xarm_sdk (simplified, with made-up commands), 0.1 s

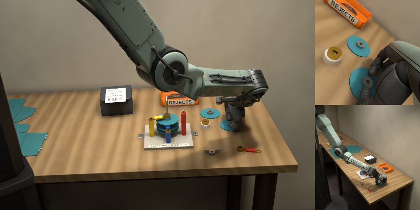R 655 132 851, 3 6 -100, 49 87 6, 16, tips 22 31 128, 23 82 130, 8 52 89, -13 48 80. Base. Camera -135 -673 1528, 46 76 -47, 84 -54 -5
arm.set_servo_cartesian([654.9, 132.4, 850.5, 176.5, -0.2, 150.8])
arm.set_gripper_position(121)
arm.move_thumb(22.4, 31.5, 127.7)
arm.move_index(23.4, 81.8, 130.2)
arm.move_middle(8.1, 52.1, 89.2)
arm.move_ring(-13.4, 48.4, 79.6)
base.move(0.0, 0.0, 0.0)

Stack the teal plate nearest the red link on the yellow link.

arm.set_servo_cartesian([654.2, 132.6, 848.5, 176.4, -0.2, 150.8])
arm.set_gripper_position(105)
arm.move_thumb(22.4, 34.0, 128.7)
arm.move_index(23.4, 78.8, 130.2)
arm.move_middle(8.1, 52.3, 88.8)
arm.move_ring(-13.4, 48.4, 79.7)
base.move(-0.1, 0.0, 0.0)
